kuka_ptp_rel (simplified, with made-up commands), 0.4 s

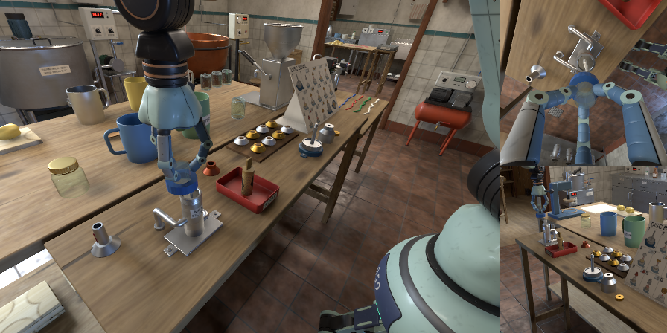R joints -7 21 89 0 63 -157, 506 62 212, -1 1 -100, -96 27 1, 28, tips 0 -19 146, 21 12 146, -19 11 146. Torso joints 288. Base. Camera 287 354 457, 23 -79 -56, -95 -32 6

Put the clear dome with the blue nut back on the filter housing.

PTP_REL {A1 2.91, A2 0.73, A3 -0.31, A4 0.49, A5 -0.22, A6 -8.39}
GRIP(13.0)
